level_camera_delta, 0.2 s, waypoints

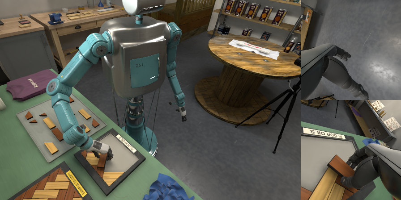R -192 817 456, -1 100 0, 100 1 -6, 32, tips 15 21 124, 23 68 125, 6 69 125. L 350 1105 1058, 2 91 41, -51 -35 79, 96, tips 15 12 123, 21 -106 124, 4 -106 125. Base. Camera 1680, 4 66 75, 100 -7 0

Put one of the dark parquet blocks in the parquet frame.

R527510495499489499485t501506499i500497499m500498499 L500500500500500500500 B500500500
